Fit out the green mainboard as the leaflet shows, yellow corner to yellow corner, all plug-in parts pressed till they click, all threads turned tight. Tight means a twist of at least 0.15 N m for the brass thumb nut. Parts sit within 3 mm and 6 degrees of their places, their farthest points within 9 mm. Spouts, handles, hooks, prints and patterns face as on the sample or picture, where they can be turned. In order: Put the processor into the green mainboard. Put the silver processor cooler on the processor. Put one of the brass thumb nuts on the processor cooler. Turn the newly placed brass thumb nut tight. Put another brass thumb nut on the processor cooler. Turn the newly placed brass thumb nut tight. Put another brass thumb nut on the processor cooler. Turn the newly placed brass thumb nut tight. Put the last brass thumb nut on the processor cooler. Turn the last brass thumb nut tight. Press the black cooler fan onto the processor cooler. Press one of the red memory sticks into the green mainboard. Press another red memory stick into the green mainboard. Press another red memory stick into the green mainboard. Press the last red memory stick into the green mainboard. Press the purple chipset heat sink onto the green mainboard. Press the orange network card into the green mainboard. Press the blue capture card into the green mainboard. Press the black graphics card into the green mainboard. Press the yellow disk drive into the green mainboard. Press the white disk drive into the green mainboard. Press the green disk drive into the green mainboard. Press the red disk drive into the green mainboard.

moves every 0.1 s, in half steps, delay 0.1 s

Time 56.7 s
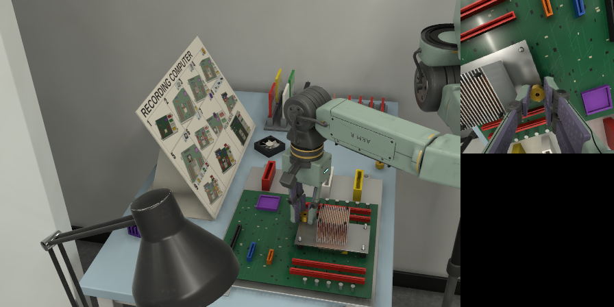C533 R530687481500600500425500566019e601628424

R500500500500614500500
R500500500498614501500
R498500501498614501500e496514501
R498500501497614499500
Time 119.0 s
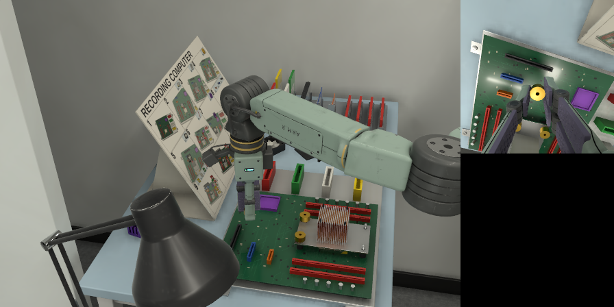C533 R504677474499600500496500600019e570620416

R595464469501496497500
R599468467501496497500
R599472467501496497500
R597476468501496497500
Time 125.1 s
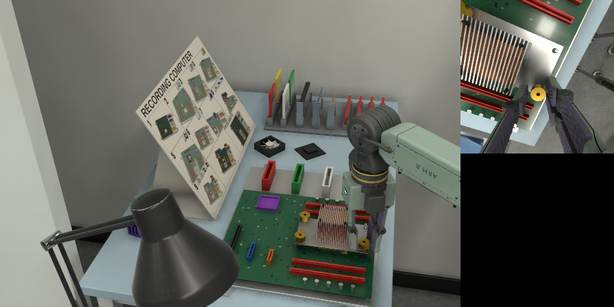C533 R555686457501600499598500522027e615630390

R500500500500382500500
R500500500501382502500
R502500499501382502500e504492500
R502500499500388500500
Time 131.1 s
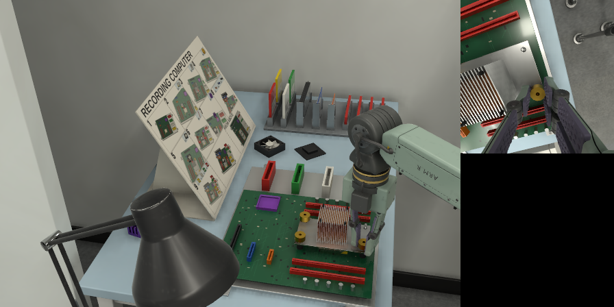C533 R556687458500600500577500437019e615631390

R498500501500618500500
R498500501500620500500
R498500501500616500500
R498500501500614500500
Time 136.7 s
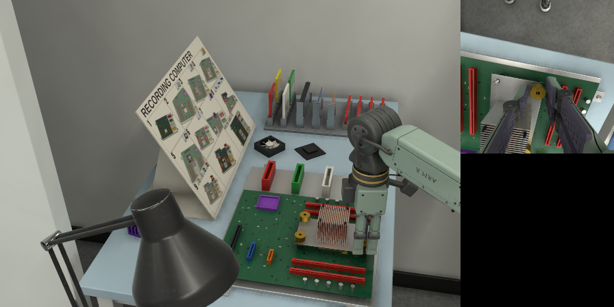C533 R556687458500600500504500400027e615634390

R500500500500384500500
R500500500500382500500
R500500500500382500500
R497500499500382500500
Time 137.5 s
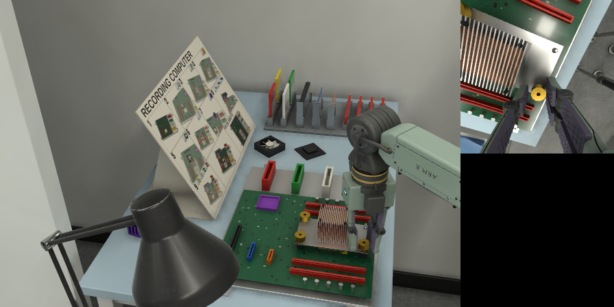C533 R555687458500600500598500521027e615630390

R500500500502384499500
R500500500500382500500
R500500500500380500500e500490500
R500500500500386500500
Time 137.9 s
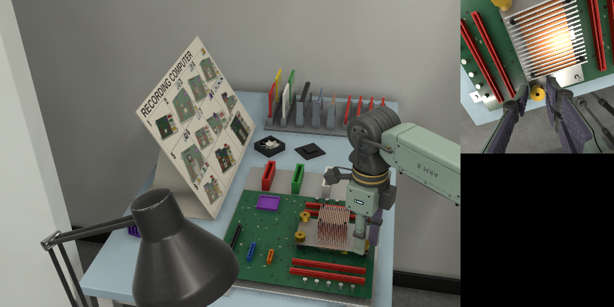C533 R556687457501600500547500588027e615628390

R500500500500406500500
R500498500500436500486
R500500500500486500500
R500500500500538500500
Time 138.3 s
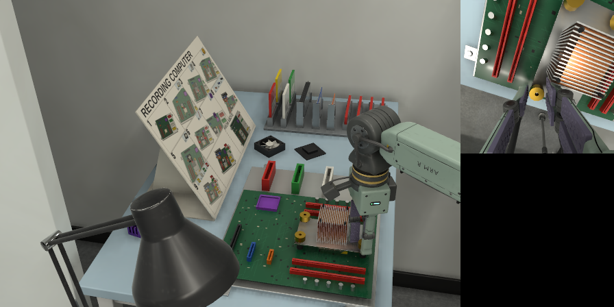C533 R556687457501600500490500600026e616625390

R500500500500580500500
R500500500500604500500e499518498
R500500500500616500500
R498500501500618500500
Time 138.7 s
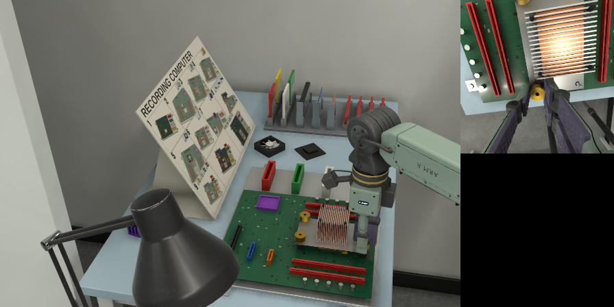C533 R556687457501600500550500587020e615627390

R498500501500616500504
R498500501500616500500
R498500501500618500500e496514501
R498500501500618500500
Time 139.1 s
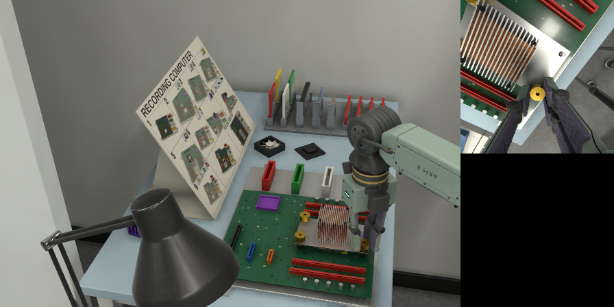C533 R556687457500600500598500518019e615630390

R498500501500618500500
R498500501500620500500
R498500501500618500500
R498500501500616500500
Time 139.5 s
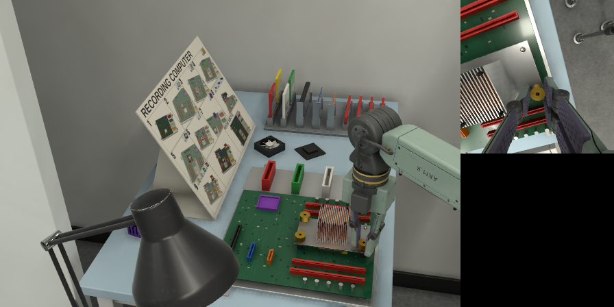C533 R556687457500600500577500436019e615632390

R498500501500616500500e498514501
R498500501500618500500
R498500501500618500500
R498500501500612500500
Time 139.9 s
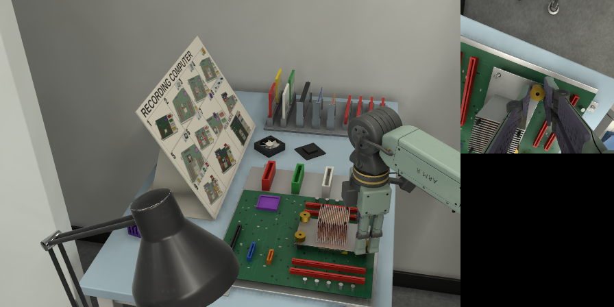C533 R556687457501600500501500400019e615634390

R498500501500596500500
R498500501500570500500
R498500501500538500500
Re498508501
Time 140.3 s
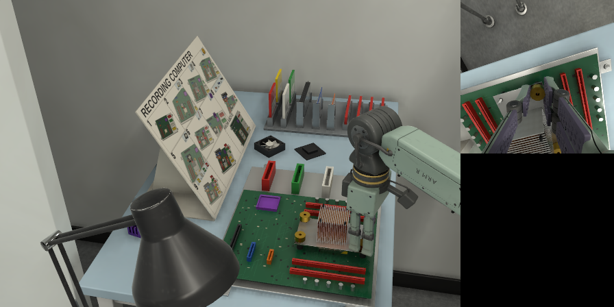C533 R556687457501600500443500418019e615635390

hold
hold
R498500501501476502510
R498500501501446502507
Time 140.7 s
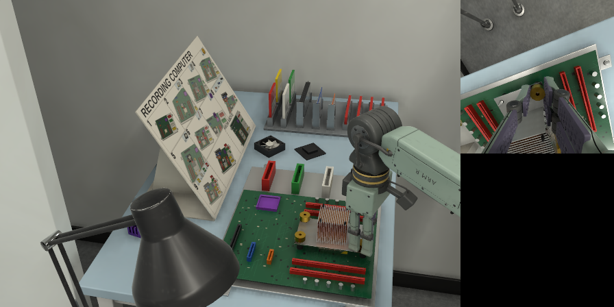C533 R556687457501600500443500418019e615636390

R498500501500416500500
R499500503500394500500
R499500503500386500500
R500500500500380500500
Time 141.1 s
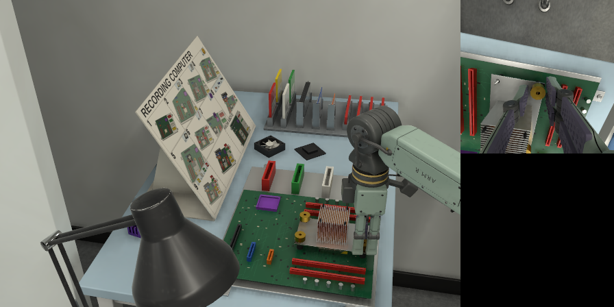C533 R556687458500600500504500400027e615634390

R499500498500382500500e504498499
R499498498501380502500
R500498500501384502500
R500500500500382500500
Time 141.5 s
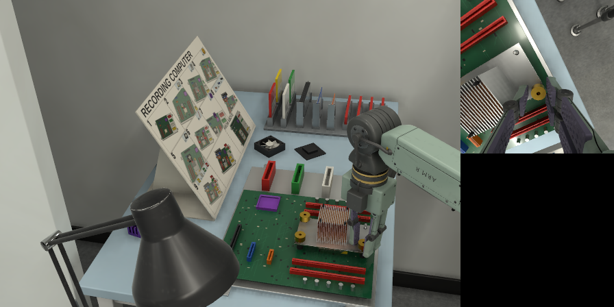C533 R555687458500600500579500439027e615633390

R500502500500380500500
R500500500500380500500
R500500500500382500500e505496496
R500500500501384502500
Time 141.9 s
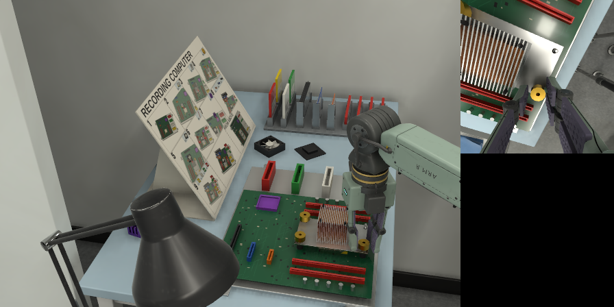C533 R556687458500600499598500521027e615630390

R500500500501382502500
R500498500502384499500
R501500497502382499500e502490499
R499500498500384500500
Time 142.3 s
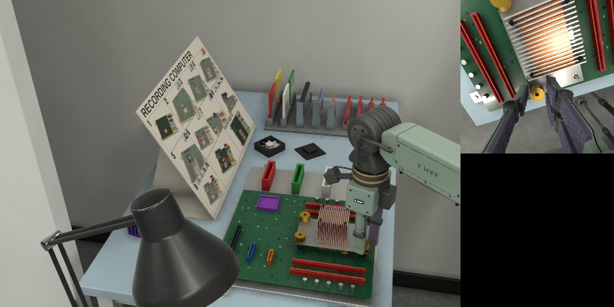C533 R556687457500600500547500588027e615628390

R500500500500406500500
R501500502500436500486
R500500500500486500500
R500500500500538500500
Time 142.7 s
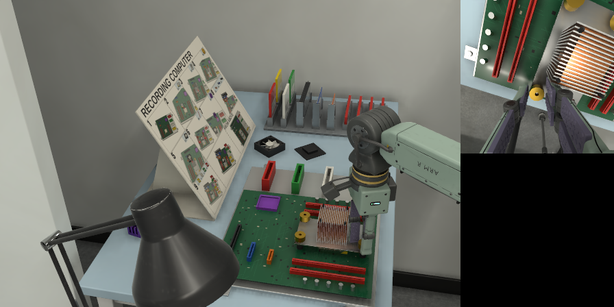C533 R556687457500600500490500599024e616626390

R500500500500580500500
R499500503500606500500e497518499
R499500503500616500500
R499500503500618500500
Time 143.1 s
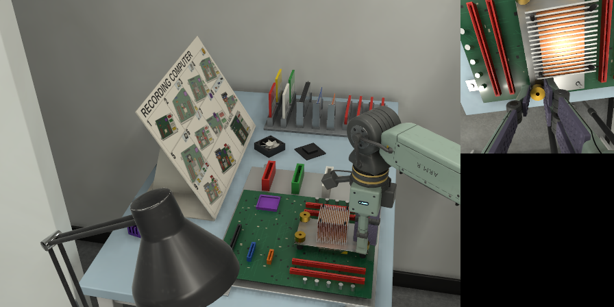C533 R556687457501600500550500587020e615627390

R499500503500618500504
R498500501500618500500
R498500501500618500500e499518498
R498500501500620500500
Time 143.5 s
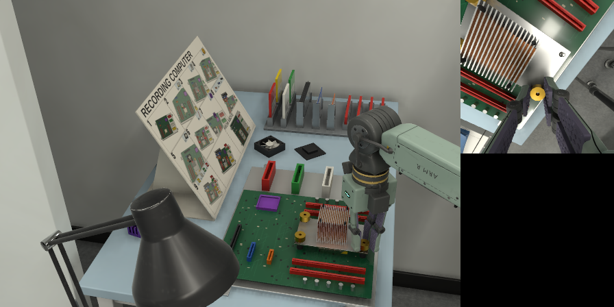C533 R556687457500600499598500518019e615630390

R498500501500618500500
R498500501500620500500
R498500501500620500500
R498500501500620500500e498514501
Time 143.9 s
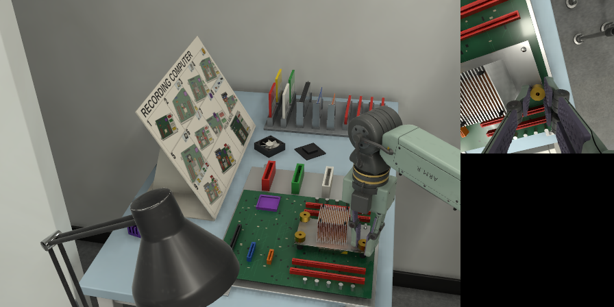C533 R556687458500600500577500436019e615632390

R498500501500618500500
R498500501500616500500
R498500501500616500500
R498500501498614501500
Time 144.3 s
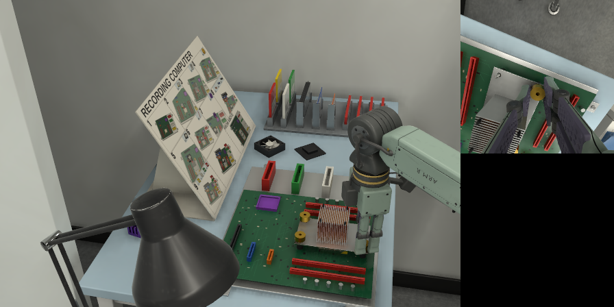C533 R556687458501600500512500401019e615634390

R498500501500594500500
R498500501500566500510
R498500501501514502507e501508502
R498500501501464502500
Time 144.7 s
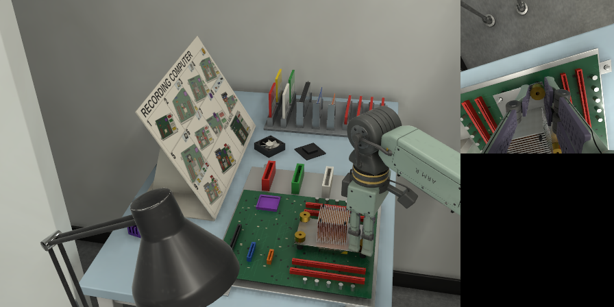C533 R556687458501600500446500416024e615635390

R500500500500420500500
R500500500500396500500
R500500500500382500500
R500500500500380500500e500496500
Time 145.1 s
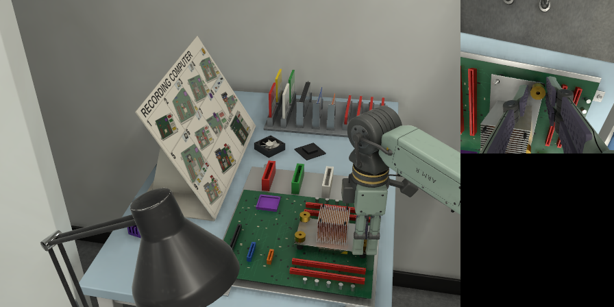C533 R556687458500600500504500400027e615635390

R500500500500382500500
R498500501500384500500
R500500500500384500500
R499500498501382502500
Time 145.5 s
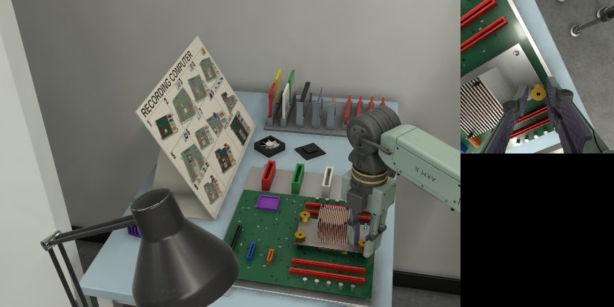C533 R556687458501600499579499439027e614633390

R499500498501382502500
R500500500500382500500e500494500
R500500500500382500500
R500500500500382500500
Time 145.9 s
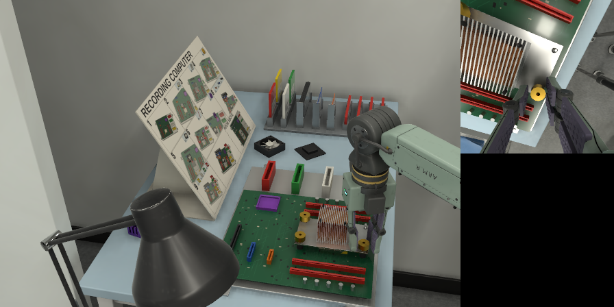C533 R556687457500600500599500510027e615631390

R500498500501382502500e504492499
R500500500501382502500
R500502500502382499500
R502502499502386499500
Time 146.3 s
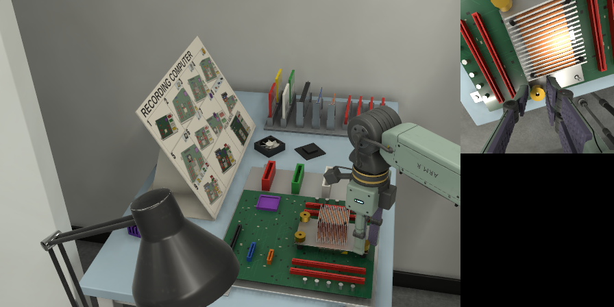C533 R555687457500600500547500588027e615629390

R502498499500406500500
R500498500500434500483
R500500500500486500500
R500500500500538500500
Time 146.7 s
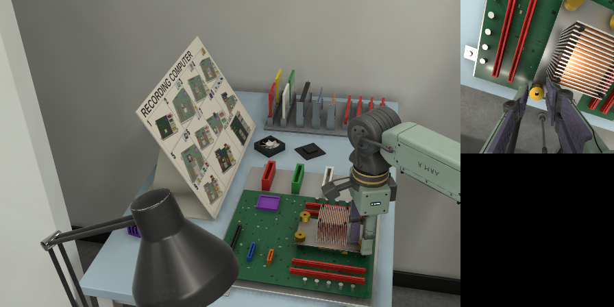C533 R556687457500600500490500599025e616626390

R500500500500580500500e497514499
R499500503500606500500
R499500503500616500500
R499500503500616500500
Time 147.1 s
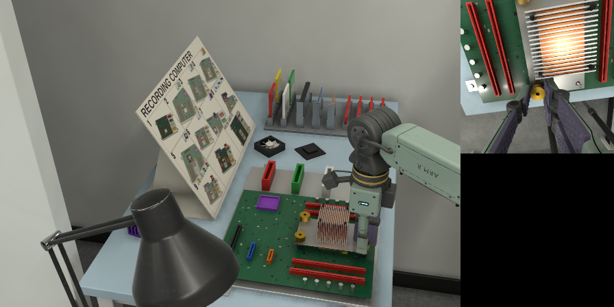C533 R556687457500600500549500587019e616628390

R499500503500618500500
R499500503500618500500e499518498
R499500503500620500500
R499500503500620500500
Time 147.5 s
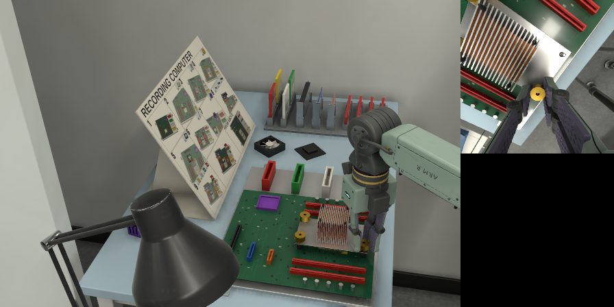C533 R556687457500600500598500519019e615630390

R498500501500620500500
R498500501500620500500
R498500501500620500500
R498500501500618500500
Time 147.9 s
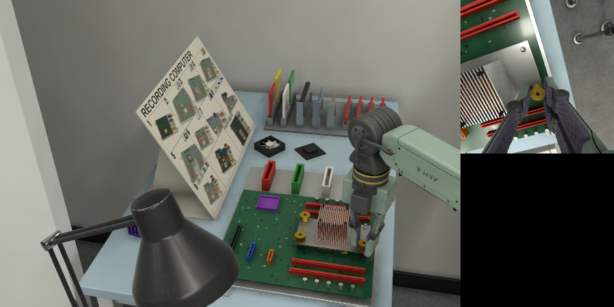C533 R556687458500600500577500436019e615632390

R498500501500618500500
R498500501500618500500e496514501
R498500501500618500500
R498500501500616500500
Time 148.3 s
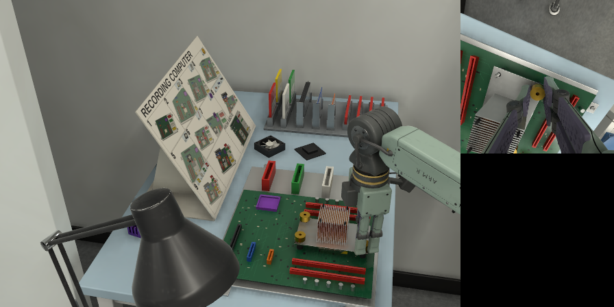C533 R556687457501600500503500400020e615634390

R499500503501598502500
R499500503501572502500
R499500503500542500500
R499500503500518500500
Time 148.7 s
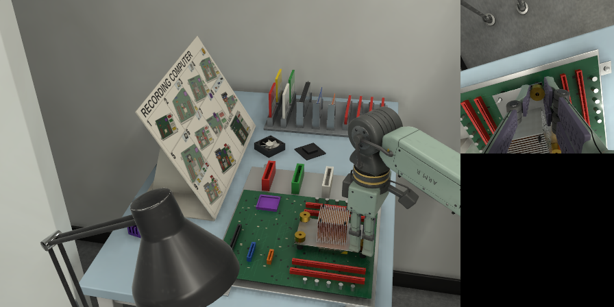C533 R556687457501600500445500416020e615636390

hold
hold
R499500503501482502510
R499500503501458502508
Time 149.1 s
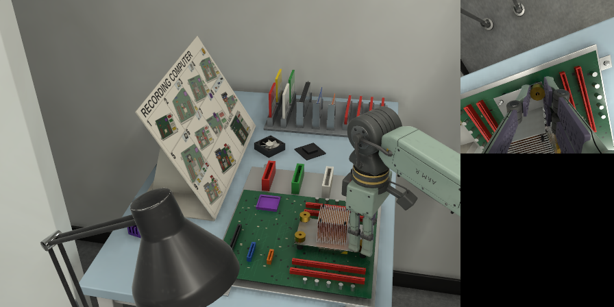C533 R556687457501600500443500418019e615636390

R498500501500434500500
R500500500500416500500e500500500
R500500500500408500500
R500500500500410500500
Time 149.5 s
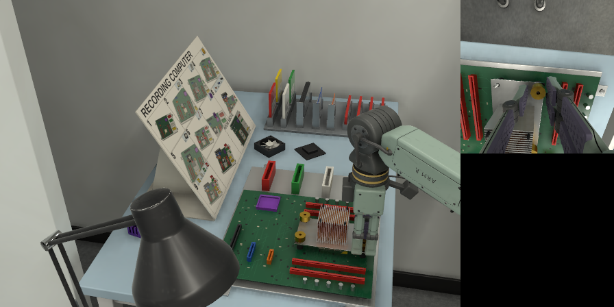C533 R556687458500600500491500400027e615635390

R500500500500426500500
R500500500500450500482
R500500500500494500500
R500500500500536500500
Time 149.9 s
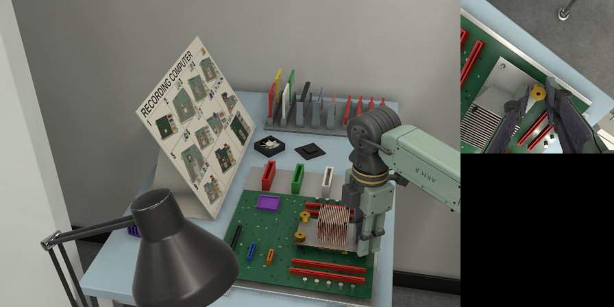C533 R556687458501600499537499407021e614634390

R498500501503576501500
R498500501502596499500
R500500500500588500500
R500500500500564500500e498512501
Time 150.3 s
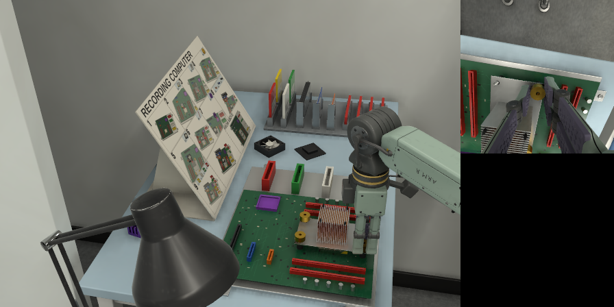C533 R556687458501600500482500402020e615634390

R498500501500536500500
hold
hold
R498500501501502502510
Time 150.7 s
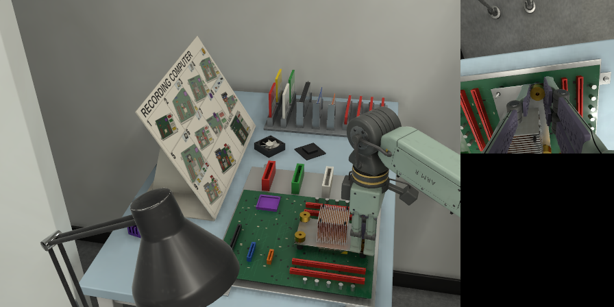C533 R556687457501600500462500408019e615636390

R498500501501502502508
hold
hold
R501498502
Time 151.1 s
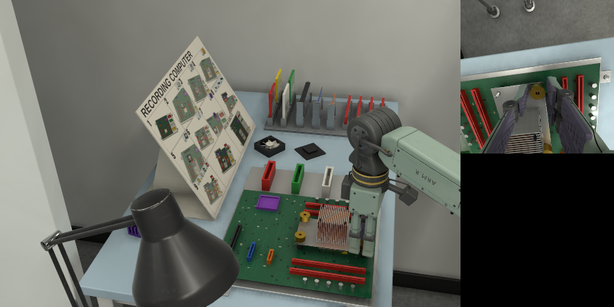C533 R556687458500600500461500408027e615636390

R501488502
R501472502
R503446507500496500500
R508428521500492500513
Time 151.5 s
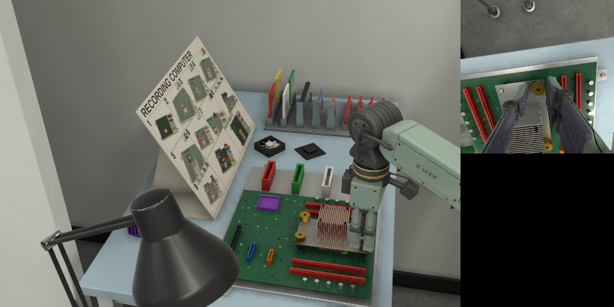C533 R556683458500600500461500408027e614634390

R515426546500486500500e470424511
R524434570500478500500e461402521
R528456588500472500500e447416529
R533480599502468499500e430438537
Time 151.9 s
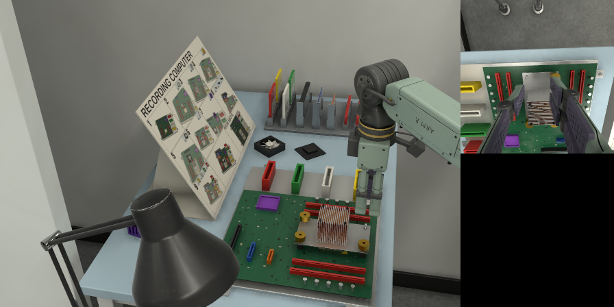C533 R560668469500600499473499404040e609619392

R534500603501466497500
R535512604502466499500e409470553
R534522603502468499500e405480561
R535528600502468499500
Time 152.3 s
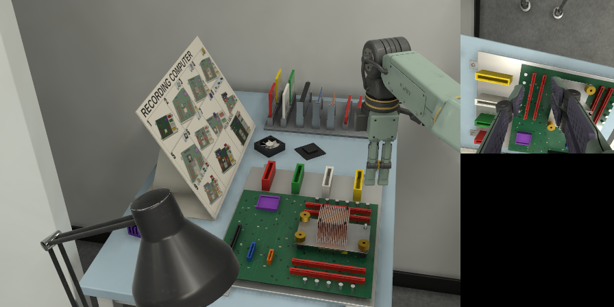C533 R567668491500600499497499400040e592608402

R533532601502468499500
R533538601502468499500
R535542598502468499500e410496602
R535544598502468499500e413510609
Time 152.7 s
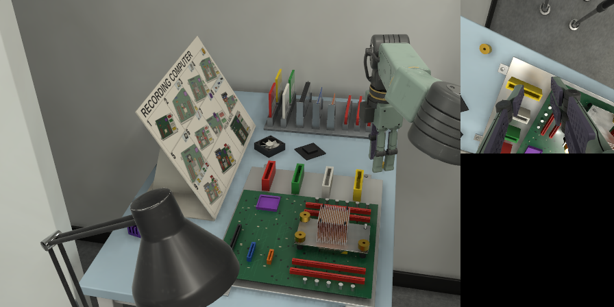C533 R574675512500600499520499402040e572602420

R532546597502470499500e415536611
R531546593503470501500e429540612
R528544579503474501500
R525540566502478499500
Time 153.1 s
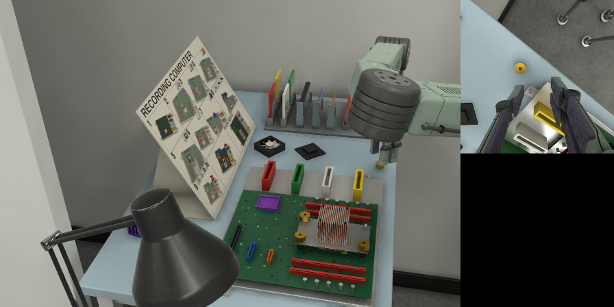C533 R581685532500600499542499409040e554607445

R515532541502486499500
R508522521
R502510506
hold
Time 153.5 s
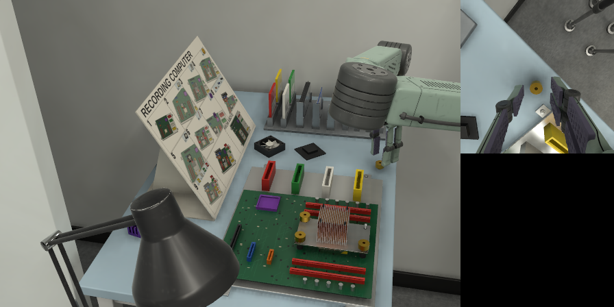C533 R584691539500600499549499413040e549609458

hold
R496510500
R491522499
R492528501500498500500
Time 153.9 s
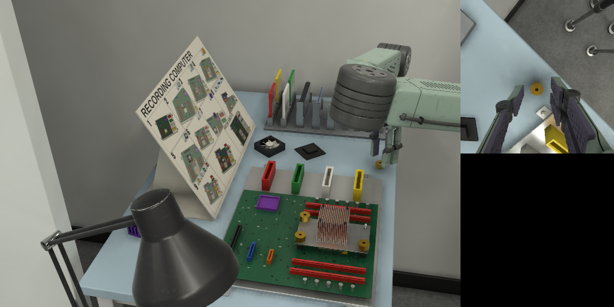C533 R583692540500600500549500413040e549610458

R498526501
R500516500500500500500
hold
hold
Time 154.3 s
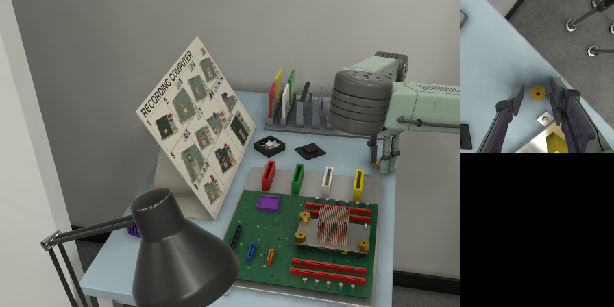C533 R582697540501600500549499413040e548612459

R500500500500500500473
hold
hold
hold
hold
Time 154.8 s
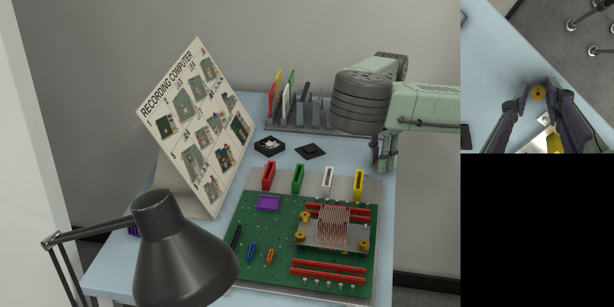C533 R582697540501600500549499413024e548612459

hold
hold
hold
hold
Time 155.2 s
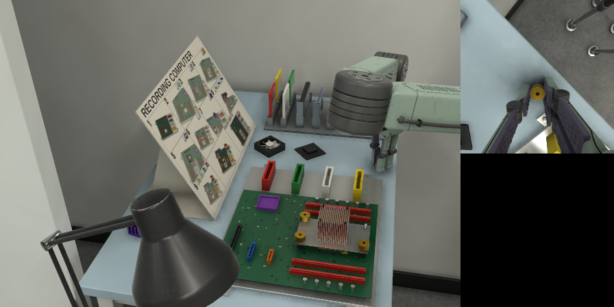C533 R582697540501600500549499413019e548612459

hold
R500488500
R499472498500498500500
R496448489500486500500
R492432478500472500500
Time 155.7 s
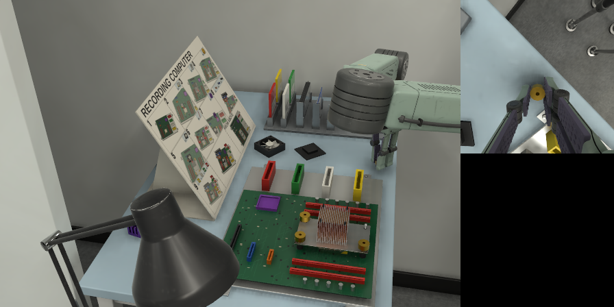C533 R582694539500600500550500413019e549611458

R487430460500448500500
R482438445500428500500e533480423
R478454436499416498500e534502415
R478470436499414498500e541496421
